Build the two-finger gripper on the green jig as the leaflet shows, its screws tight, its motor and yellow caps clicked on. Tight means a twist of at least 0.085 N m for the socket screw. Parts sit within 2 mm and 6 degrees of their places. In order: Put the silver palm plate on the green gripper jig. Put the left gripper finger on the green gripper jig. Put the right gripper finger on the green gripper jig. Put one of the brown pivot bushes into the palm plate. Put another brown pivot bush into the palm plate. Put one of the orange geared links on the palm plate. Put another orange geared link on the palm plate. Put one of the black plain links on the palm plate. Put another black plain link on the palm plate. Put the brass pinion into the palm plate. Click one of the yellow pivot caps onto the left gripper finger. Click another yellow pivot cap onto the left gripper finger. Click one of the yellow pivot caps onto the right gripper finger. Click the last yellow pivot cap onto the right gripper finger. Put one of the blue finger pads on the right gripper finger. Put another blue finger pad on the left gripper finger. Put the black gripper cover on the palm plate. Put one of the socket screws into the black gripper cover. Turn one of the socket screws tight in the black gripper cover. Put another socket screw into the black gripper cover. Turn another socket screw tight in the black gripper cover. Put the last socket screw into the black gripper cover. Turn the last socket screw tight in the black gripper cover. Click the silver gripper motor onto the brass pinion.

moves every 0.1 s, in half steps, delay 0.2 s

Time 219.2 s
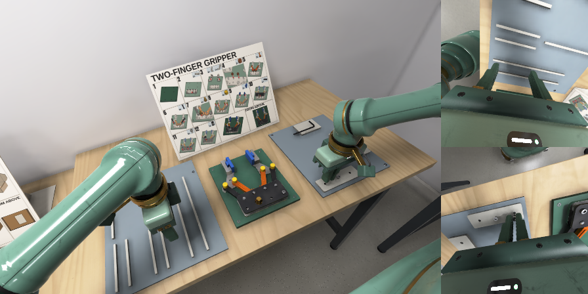C546 R562627338500600500408500461008e634570345 L458613303500600500461500592064e417568245

R492490497500492500500
R480482493500482500500
R456480483500460500500
R432484476500438500500
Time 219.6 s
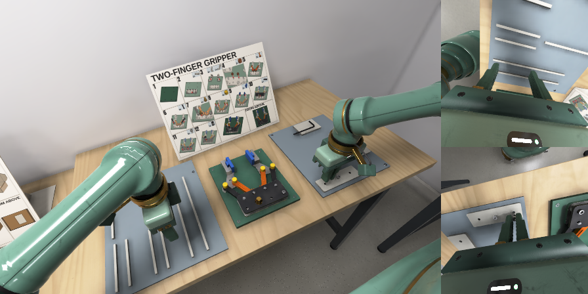C546 R561626337500600500410500457008e634570345 L458613303500600500461500592064e417568245

R414484470500420500500
R405484467500410500500
R403482464500408500500
R403482464500408500500e388520500
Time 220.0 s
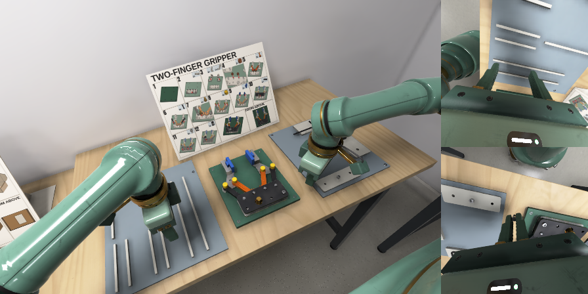C546 R545622332500600500440500420008e619570350 L458613303500600500461500592064e417568245

R401482464501408502500
R401484464501406502500
R401484464501408502500
R406490465499412503500
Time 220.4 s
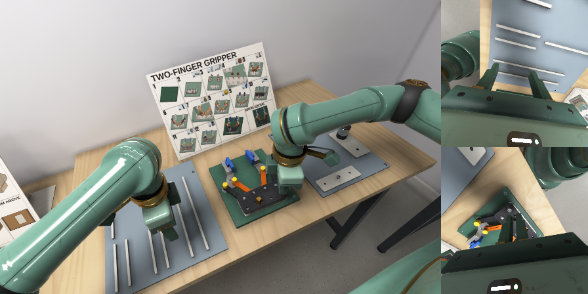C546 R524619325501600500505500400008e594573350 L458613303500600500461500592064e417568245

R422506471501424502500
R442524480501444502500
R468532489501468502500
R490528496
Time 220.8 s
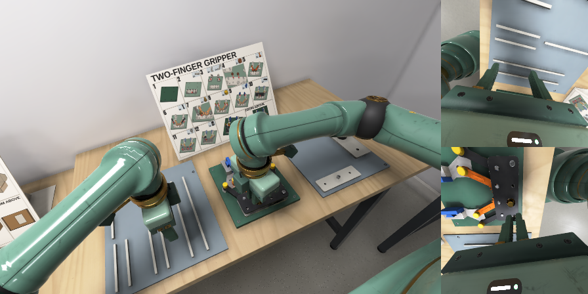C546 R506618318501600500561500421008e574577344 L458613303500600500461500592064e417568245

R500516500
R503506501
hold
hold
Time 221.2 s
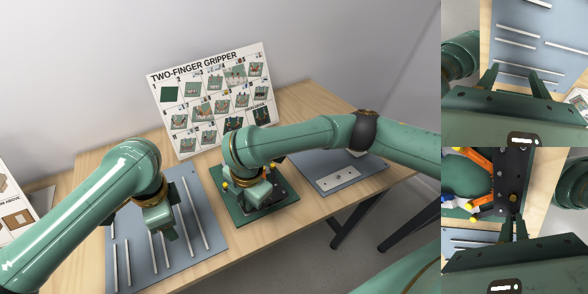C546 R503623317500600501568500427008e570583341 L458613303500600500461500592064e417568245

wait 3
R500506500499498498500
R500512500
hold
R500502500
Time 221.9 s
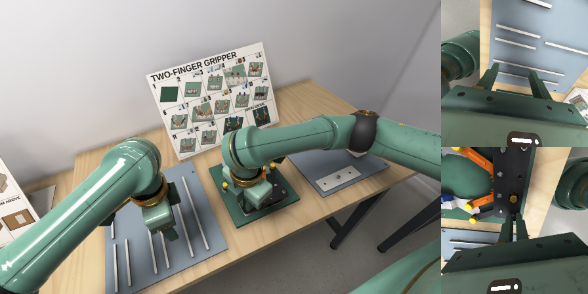C546 R503624317501600500568500427008e570584340 L458613303500600500461500592064e417568245

hold
hold
R500506500e500510494
R500510500e499516492
R501508497
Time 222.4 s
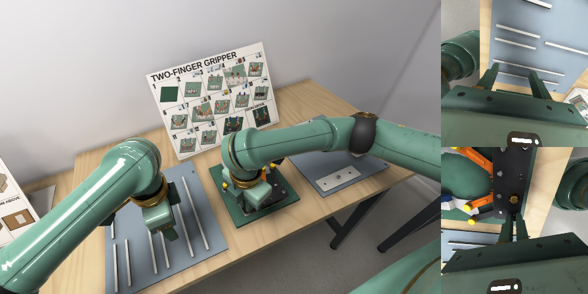C546 R503625318501600500568500427008e570585340 L458613303500600500461500592064e417568245

hold
hold
R500502500500550500500
R500500500500598500500
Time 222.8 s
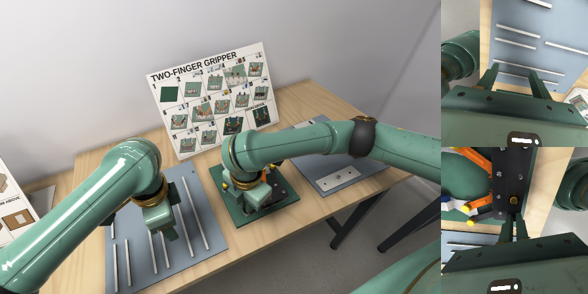C546 R503626317501600500568500427008e571587339 L458613303500600500461500592064e417568245

R500500500500618500500
R500500500500620500500e503466512
R500500500500620500500
R500500500500618500500
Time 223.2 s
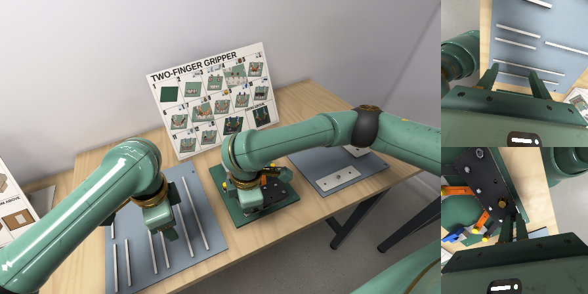C546 R503626317501600499507499400008e571581341 L458613303500600500461500592064e417568245

R500500500502618499500
R500500500502620499500
R500500500500620500500e500468504
R500500500500618500500
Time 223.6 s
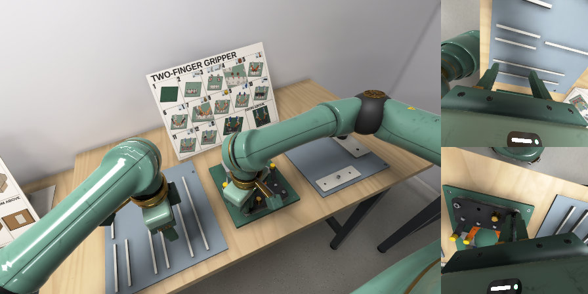C546 R503626317500600499427499431008e571573344 L458613303500600500461500592064e417568245

R500500500502618499500
R500500500500620500500
R500498500500618500500
R500498500500618500500
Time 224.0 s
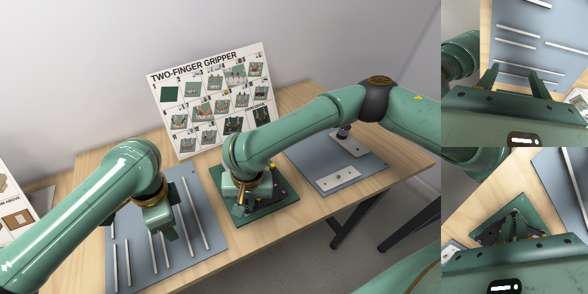C546 R503626317500600499401500513008e571566344 L458613303500600500461500592064e417568245

R500498500500616500500
R500498500500618500500
R499498498500618500500
R499498498500618500500
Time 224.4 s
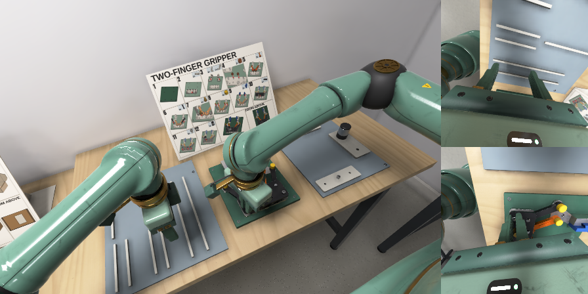C546 R504627317499600500447500585008e570557344 L458613303500600500461500592064e417568245

R501498497500618500500
R501498497500620500500
R499498498500618500500
R499498498500620500500
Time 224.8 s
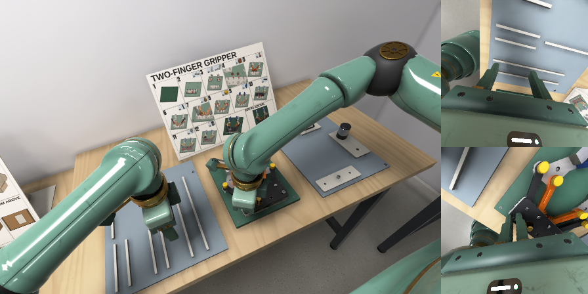C546 R504627317500600501531500595008e568548342 L458613303500600500461500592064e417568245

R499498498498618501500
R499496498498620501500
R499496498500618500500
R497496499501610502514
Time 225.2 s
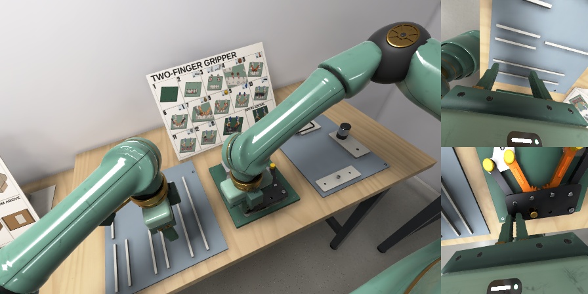C546 R504627317501600500594499535008e565539338 L458613303500600500461500592064e417568245

R497496499501570502512
R499496498500524500500
R502500499500504500500
R502500499500492500500
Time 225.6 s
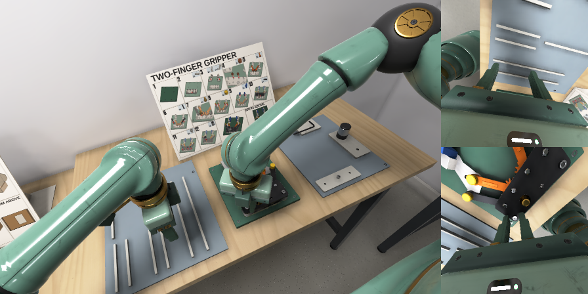C546 R503626317501600500596500472020e562531333 L458613303500600500461500592064e417568245

R502498499500450500500
R500496500500406500500
R501496502500384500500
R503498501502382499500
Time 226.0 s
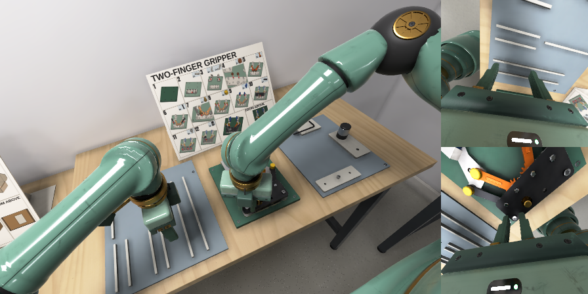C546 R504626317500600500600500496020e563533334 L458613303500600500461500592064e417568245

R502500499502380499500
R501502497500380500500
R500502500500380500500
R502500499500382500500
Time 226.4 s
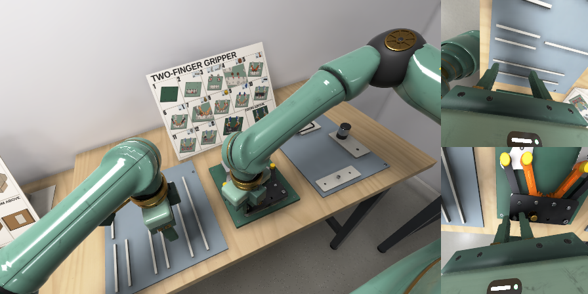C546 R504626317500600500566500575020e567542340 L458613303500600500461500592064e417568245

R502500499502382499500
R502500499502380499500
R500500500500382500500
R500500500500382500500
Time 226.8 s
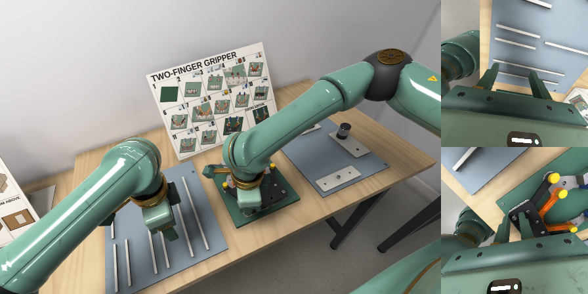C546 R504626317500600500484500599020e569551343 L458613303500600500461500592064e417568245

R500500500500382500500
R500500500500382500500
R499500498500382500500
R500500500500382500500
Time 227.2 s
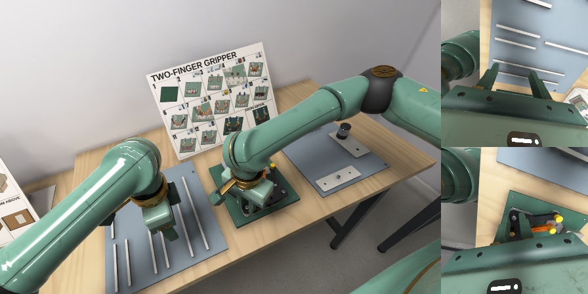C546 R503626317500600499414500550020e571560344 L458613303500600500461500592064e417568245

R502500499500380500500
R502500499501380502500
R499500498501380502500
R500500500500382500500e497542493
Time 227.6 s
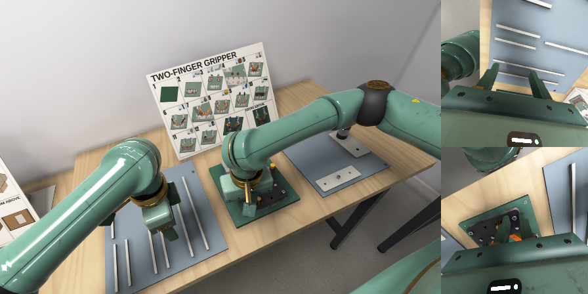C546 R503626318500600499406500465020e571568344 L458613303500600500461500592064e417568245

R500500500500382500500
R502502499500382500500
R501500497502382499500
R501500497500382500500
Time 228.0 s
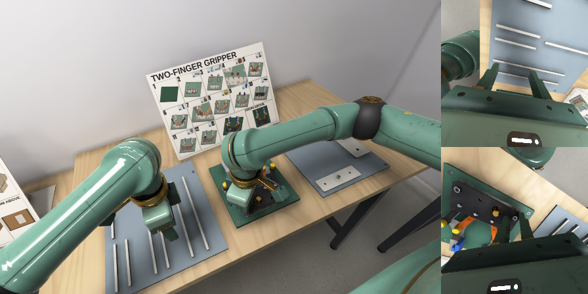C546 R503626318500600499467499405020e571577343 L458613303500600500461500592064e417568245

R499500498500380500500e496540484
R500500500500388500500
R502500499500432500500
R502500499500474500500
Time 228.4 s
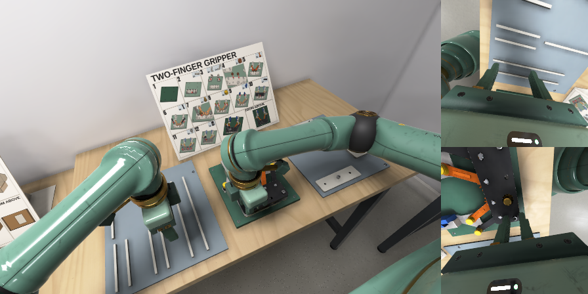C546 R503626317501600500552499415020e571584340 L458613303500600500461500592064e417568245

hold
hold
R500500500500502500480
hold
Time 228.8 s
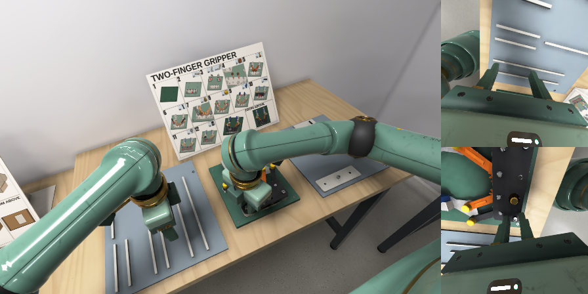C546 R503626318501600500569499427020e570587339 L458613303500600500461500592064e417568245

hold
R500498500
R500498500500508500500
R500498500500548500500
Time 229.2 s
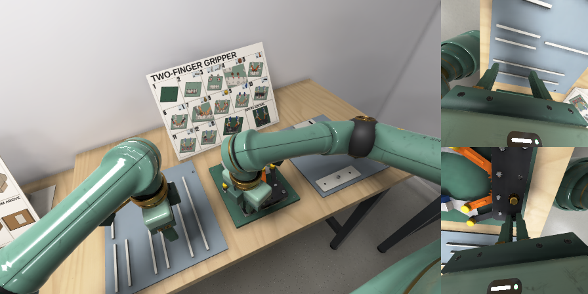C546 R503626317501600500568499427009e570587339 L458613303500600500461500592064e417568245

R500498500502594499500
R500498500502616499500e503466512
R500498500501618502500
R500498500501620502500
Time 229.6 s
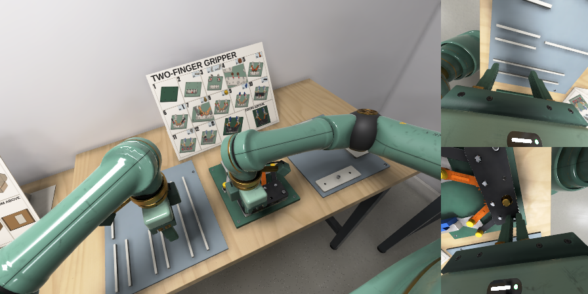C546 R503626317501600499529499404009e571583341 L458613303500600500461500592064e417568245

R500498500502620499500
R500498500502618499500
R500498500500620500500e501466508
R500498500500620500500
